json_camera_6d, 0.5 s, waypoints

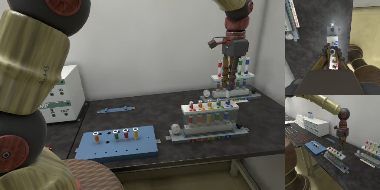R 346 -43 762, 9 89 44, 6 44 -90, 14. Base. Camera 1352, -9 -90 -43
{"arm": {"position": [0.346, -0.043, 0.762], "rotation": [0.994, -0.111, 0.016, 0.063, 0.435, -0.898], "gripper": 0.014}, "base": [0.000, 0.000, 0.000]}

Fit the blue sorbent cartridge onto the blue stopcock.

{"arm": {"position": [0.347, -0.033, 0.767], "rotation": [0.994, -0.111, 0.015, 0.063, 0.436, -0.898], "gripper": 0.007}, "base": [0.000, 0.000, 0.000]}
